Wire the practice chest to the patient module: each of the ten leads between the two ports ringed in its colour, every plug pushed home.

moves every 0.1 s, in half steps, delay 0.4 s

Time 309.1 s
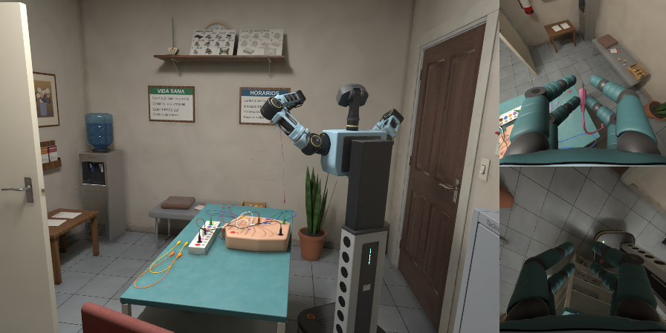C512 R684630783510599502537498407024t518480631i519520631m481520631r481480631e726521755 L537526757434558547558500581018t519517631i519483631m481489631r481512631e530510669

L500498497
hold
hold
hold
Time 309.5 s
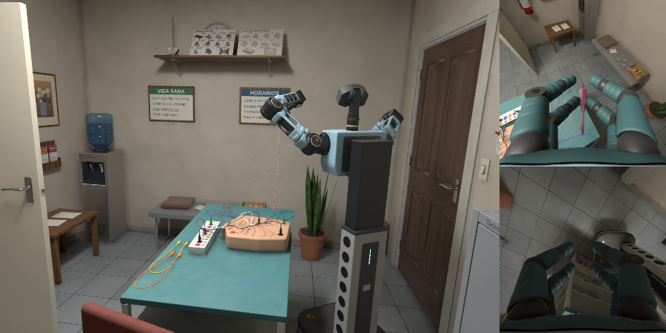C512 R684630783510599502537498407024t518480631i519520631m481520631r481480631e726521755 L537526757434558548559500581018t519517631i519483631m481489631r481512631e530510669

hold
hold
hold
hold
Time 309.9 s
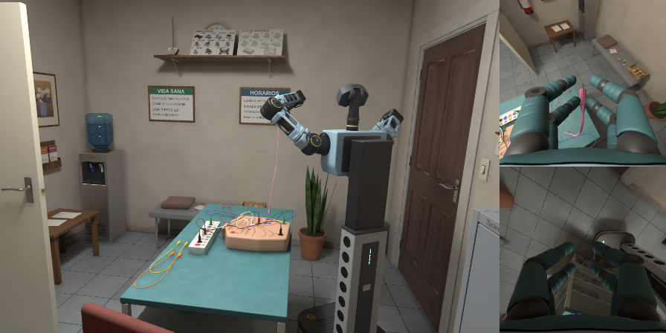C512 R684630783510599502537498407024t518480631i519520631m481520631r481480631e726521755 L537526757434558548559500581018t519517631i519483631m481489631r481512631e530510669

hold
hold
hold
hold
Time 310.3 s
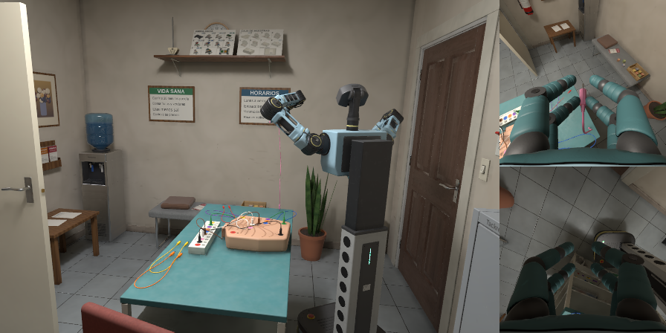C512 R684630783510599502537498407024t518480631i519520631m481520631r481480631e726521755 L537526757434558548559500581018t519517631i519483631m481489631r481512631e530510669

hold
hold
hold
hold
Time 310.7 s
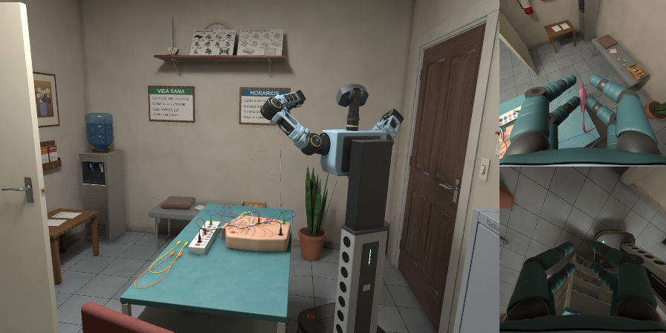C512 R684630783510599502537498407024t518480631i519520631m481520631r481480631e726521755 L537526757434558548559500581018t519517631i519483631m481489631r481512631e530510669

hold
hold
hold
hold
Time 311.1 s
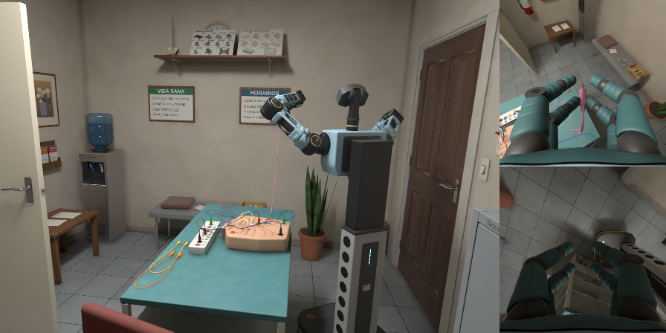C512 R684630783510599502537498407024t518480631i519520631m481520631r481480631e726521755 L537526757434558548559500581018t519517631i519483631m481489631r481512631e530510669

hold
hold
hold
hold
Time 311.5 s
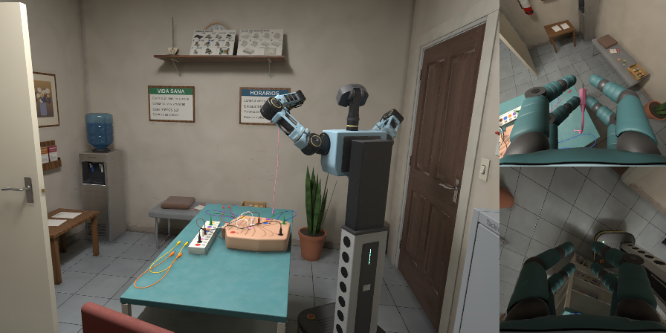C512 R684630783510599502537498407024t518480631i519520631m481520631r481480631e726521755 L537526757434558548559500581018t519517631i519483631m481489631r481512631e530510669

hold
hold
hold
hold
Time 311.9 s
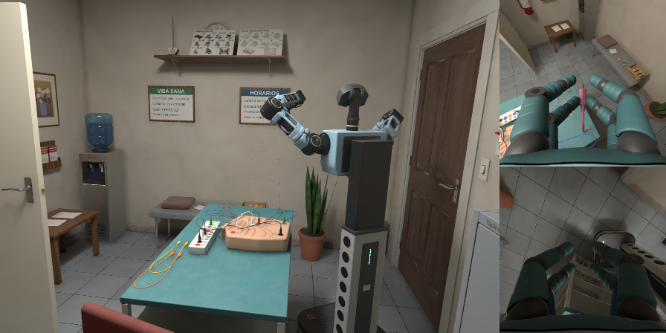C512 R684630783510599502537498407024t518480631i519520631m481520631r481480631e726521755 L537526757434558548559500581018t519517631i519483631m481489631r481512631e530510669

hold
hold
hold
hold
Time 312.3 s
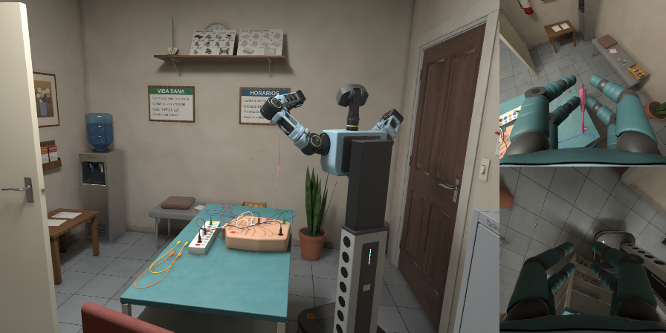C512 R684630783510599502537498407024t518480631i519520631m481520631r481480631e726521755 L537526757434558548559500581018t519517631i519483631m481489631r481512631e530510669

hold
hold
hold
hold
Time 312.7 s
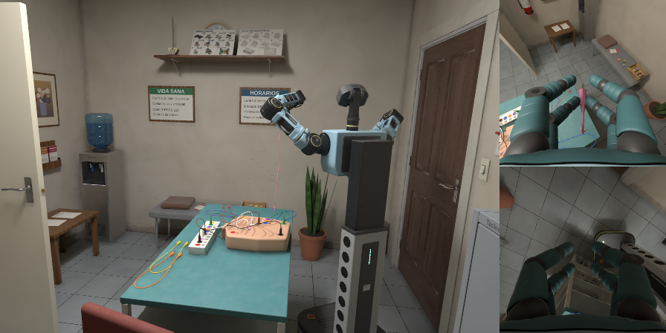C512 R684630783510599502537498407024t518480631i519520631m481520631r481480631e726521755 L537526757434558548559500581018t519517631i519483631m481489631r481512631e530510669

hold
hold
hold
L496514491
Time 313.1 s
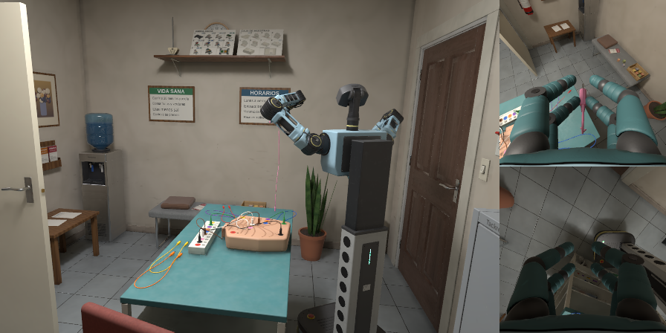C512 R684630783510599502537498407024t518480631i519520631m481520631r481480631e726521755 L537526757434558548559500581018t519517631i519483631m481489631r481512631e530510669

L491530482499500498500
L481554472496500495500
L474570462494500489500e469538468
L465592453490500483500e463552460
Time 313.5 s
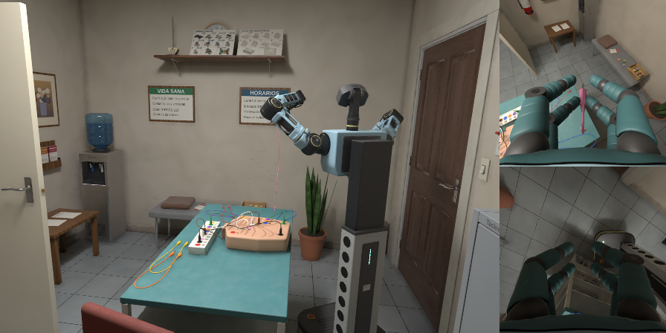C512 R684630783510599502537498407024t518480631i519520631m481520631r481480631e726521755 L537526757434558548559500581018t519517631i519483631m481489631r481512631e530510669

L463606447486500478500e461564454
L458618444482500473500
L457622442481500472500
L457622442479498468500
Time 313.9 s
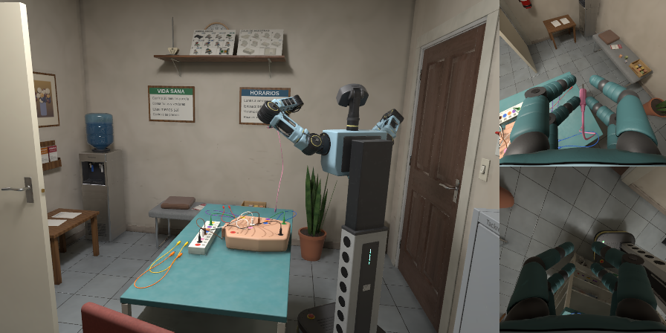C512 R684630783510600502537498407024t518480631i519520631m481520631r481480631e726521755 L533536752436562546559500581018t519517631i519483631m481489631r481512631e526515666

L458622444479498468500
L458622444476498468500
L458624444476500468500
L458624444476500468500
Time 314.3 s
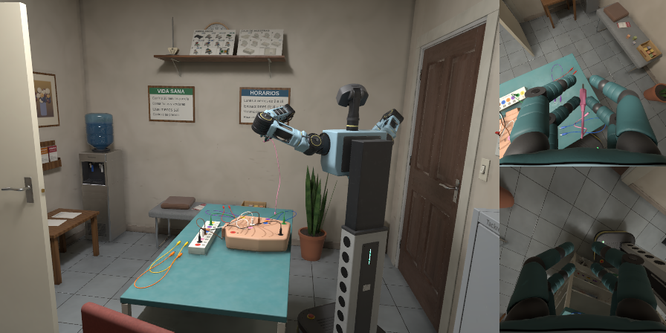C512 R684630783510600502537498407024t518480631i519520631m481520631r481480631e726522755 L526558743447575540559498581018t519517631i519483631m481489631r481512631e519529656

L458624444478498467500
L460622443479498468500
L460622443480498470500
L462614446482500476500
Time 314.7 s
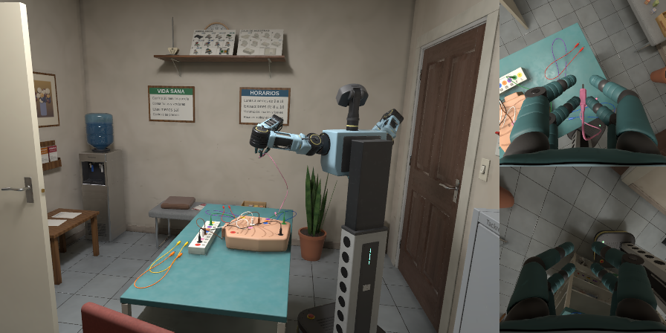C512 R684630783510600502537498407024t518480631i519520631m481520631r481480631e726522755 L518580733464589528558498581018t519517631i519483631m481489631r481512631e516545647

L465606449484500479500e508516477
L472590456487500482500e505502484
L477576462489498486500
L483558470493498490500
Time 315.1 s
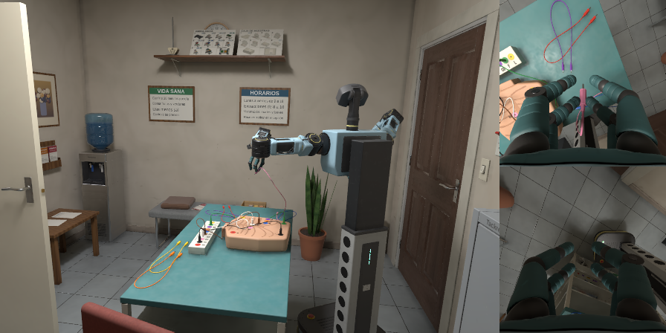C512 R684630783510599502537498407024t518480631i519520631m481520631r481480631e726522755 L512600724480597517557497582018t519517631i519483631m481489631r481512631e518557639

L488544477
L494526485498500497500
hold
hold
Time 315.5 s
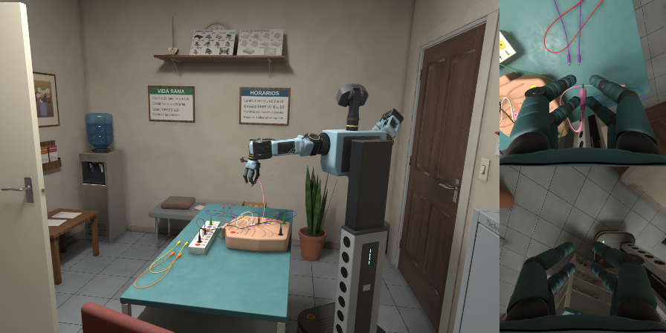C512 R684630783510599502537498407024t518480631i519520631m481520631r481480631e726521755 L506618716492599508557497582018t519517631i519483631m481489631r481512631e519559635

hold
hold
hold
L503498500
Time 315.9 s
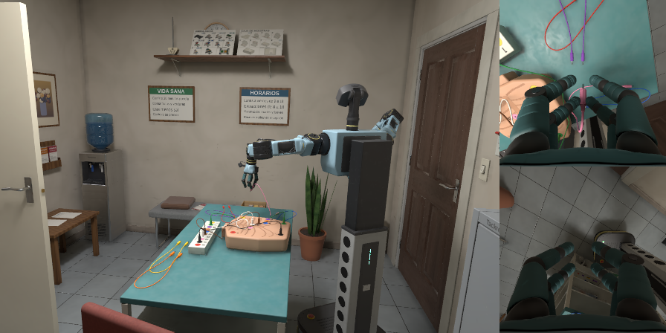C512 R684630783510599502537498407024t518480631i519520631m481520631r481480631e726521756 L505624713495600506556498583018t519517631i519483631m481489631r481512631e520559635

hold
hold
hold
hold
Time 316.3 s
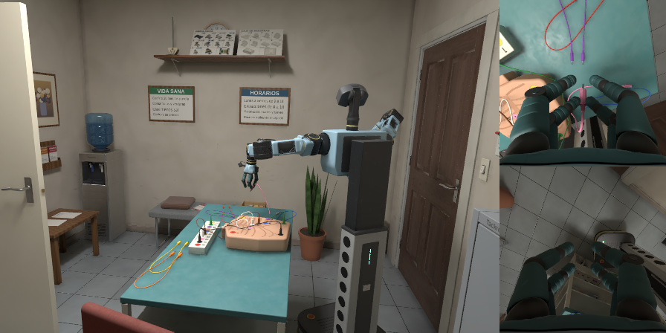C512 R684630783510599502537498407024t518480631i519520631m481520631r481480631e726521756 L505624713495600506556498583018t519517631i519483631m481489631r481512631e520559635

B501499504
B502498515
B504496529
L502498499 B507494543
B509492555
B511491565
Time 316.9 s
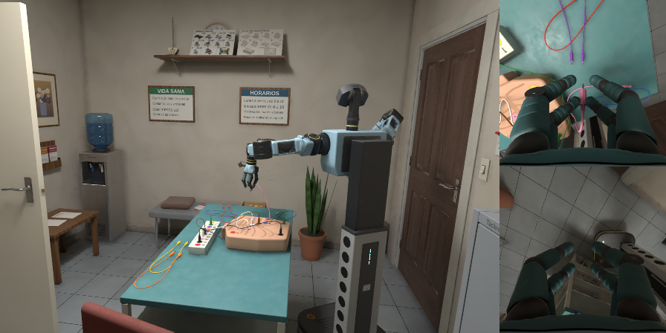C512 R683630783510599502537498407024t518480631i519520631m481520631r481480631e726521756 L505624713495600506556498583018t519517631i519483631m481489631r481512631e520559635

B512490571
B512489574
B512489573
B511490570
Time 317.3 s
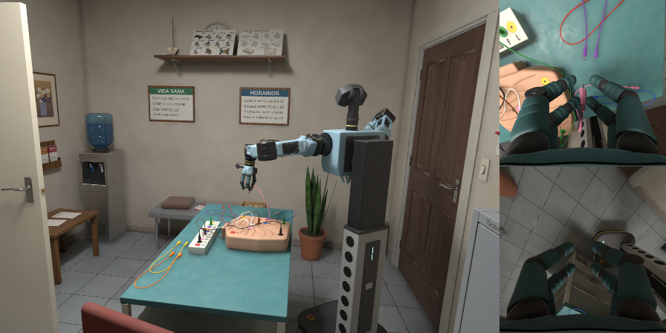C512 R671630791510599503548498412024t518480631i519520631m481520631r481480631e716522768 L501624699495600505546498589018t519517631i519483631m481489631r481512631e525559624

B510491564
B509493555
B507494543
B505496529
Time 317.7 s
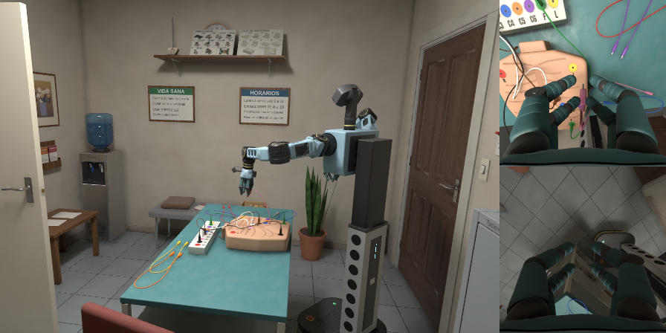C512 R645630800509599505566498425024t518480631i519520631m481520631r481480631e694521788 L500624675494600504526498597018t519517631i519483631m481489631r481512631e540559606

B502498514
hold
hold
hold
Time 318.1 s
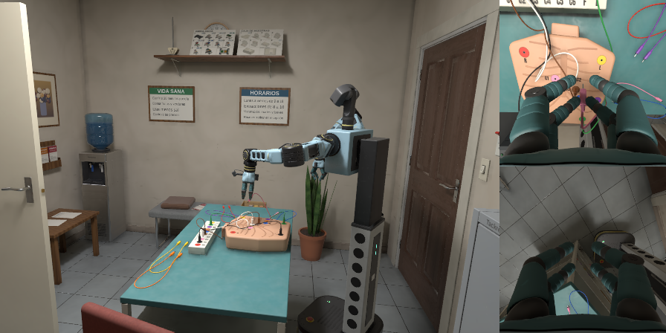C512 R625630803508599507577498436024t518480631i519520631m481520631r481480631e675521799 L502624655493600503509498600018t519517631i519483631m481489631r481512631e553559594

hold
hold
L501498484
L499500466499500496500
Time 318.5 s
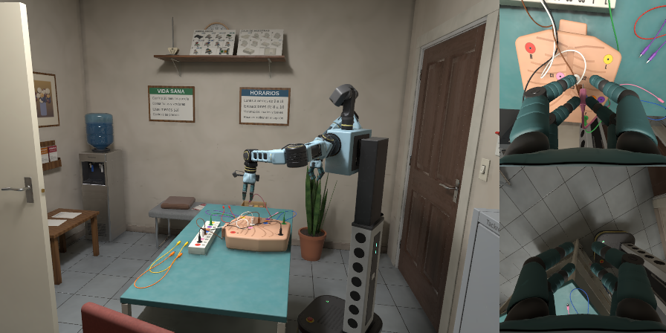C512 R622630803507599507579498438024t518480631i519520631m481520631r481480631e672521801 L503624652493600503507498600018t519517631i519483631m481489631r481512631e555559592

L497506442498500484500
L494518432498500467500
L493540433495500449500
L491560444493500440500
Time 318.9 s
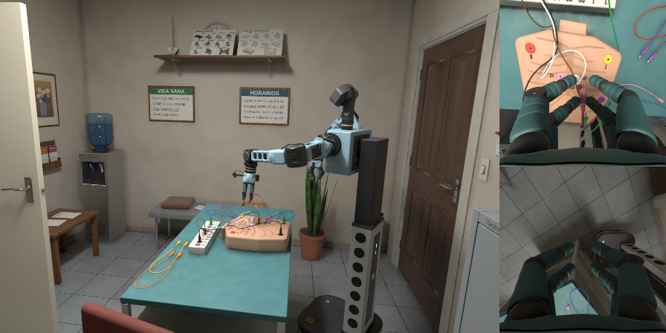C512 R622630803508599507579498438024t518480631i519520631m481520631r481480631e672521801 L502624652493600503507498600018t519517631i519483631m481489631r481512631e555559592

L490572463494498445500
Re500498500 L493574478493498453500e423494585
L499570488494500469500e444514572
L505564496497500482500
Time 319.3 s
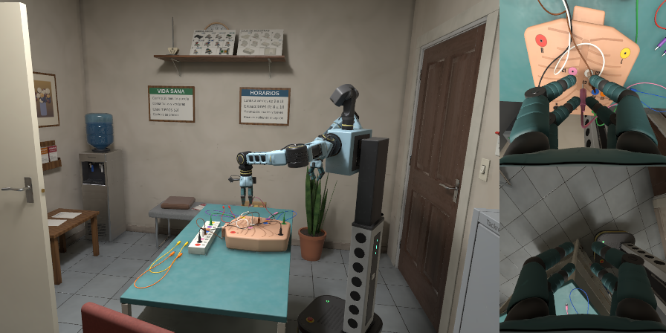C512 R622630803507599507579498438024t518480631i519520631m481520631r481480631e672521801 L502627641511599501507498600018t519517631i519483631m481489631r481512631e554559593

L504550499
L503534498
L502518499
hold
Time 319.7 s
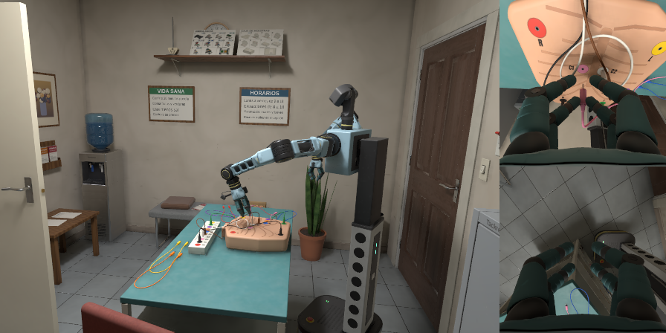C512 R621630803507599507579498438024t518480631i519520631m481520631r481480631e672521801 L501640636541591498506500600018t519517631i519483631m481489631r481512631e541556607

hold
hold
hold
L503502500
